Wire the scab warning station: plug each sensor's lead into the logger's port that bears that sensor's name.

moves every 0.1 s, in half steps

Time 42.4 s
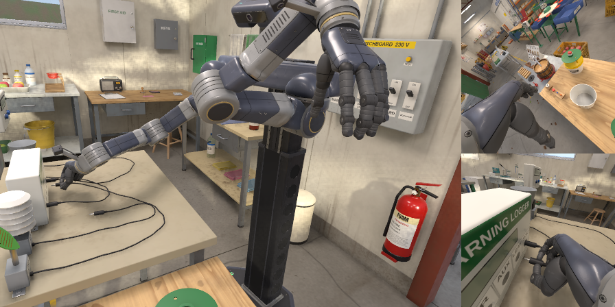C521 R355630476451585484451488587002t518534606i519557608m507545563r490543556l478542551e426590531 L541525357497600497484503599096t515512623i521394624m504394625r487393622l472396602e494528407

R498498499
hold
hold
R495498497
R490498492
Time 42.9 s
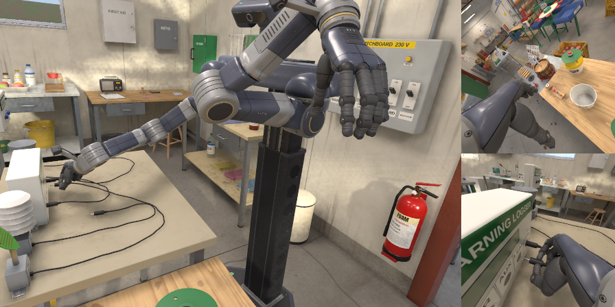C521 R354630475451585484451488587002t518534606i519557608m507545563r490543556l478542551e426590530 L541525357497600497484503599096t515512623i521394624m504394625r487393622l472396602e494528407

R490498492
R492498494
R492498494
R492496494
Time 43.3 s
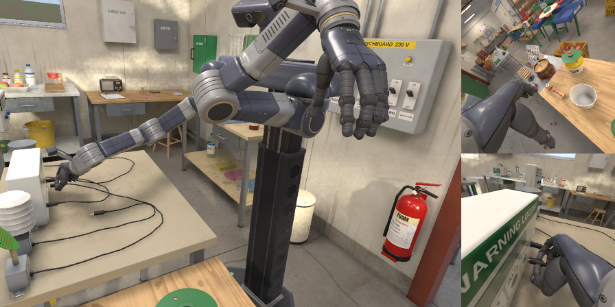C521 R351630473451585484451488587002t518534606i519557608m507545563r490543556l478542551e425589528 L541525357497600497484503599096t515512623i521394624m504394625r487393622l472396602e494528407

R495498497
R498498499500498500500t501506497i501493496
Rt501507497i501492495 L500500500
Rt501508497i501491495
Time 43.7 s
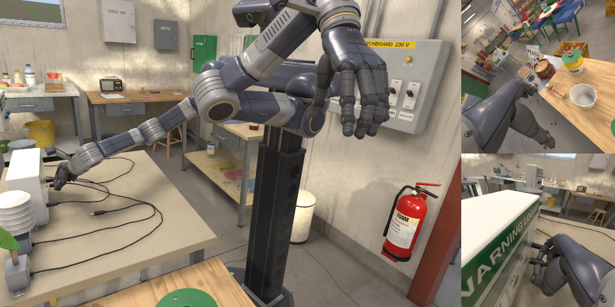C521 R351629473451586484451488586001t517534606i519557608m507545563r490543556l478542551e425588527 L542525357497600497484503599096t515512623i521394624m504394625r487393622l472396602e494528408

R498498499t502512494i502488493
R495498495t504519489i504482488m500500501r500500501l501500501
R491498490t505523485i505479484
R488498485t505524485i504477483m499500500r500499500
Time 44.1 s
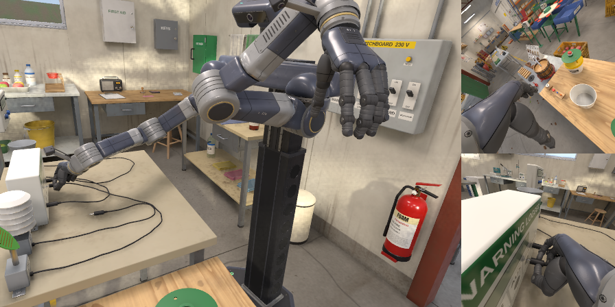C521 R350630473451586484451488586001t517535606i519557607m507545564r490543557l478542552e425588526 L542524358497600497484503599096t515512623i521394624m504394625r487393622l472396602e494528408

R488498485m500500499r500500499l500500499
R485496483t505523486e489484480
R483496482
R480496480
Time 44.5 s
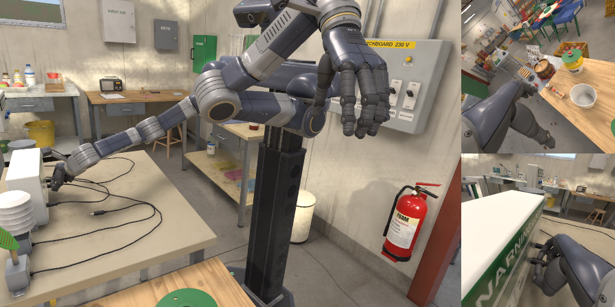C521 R348630471451586484452488587000t516536605i518557608m507545563r490543556l478542551e423586524 L542524358497600497484503599096t515512623i521394624m504394625r487393622l472396602e494528408

R485496481
R485496483
R486498487
R492498492
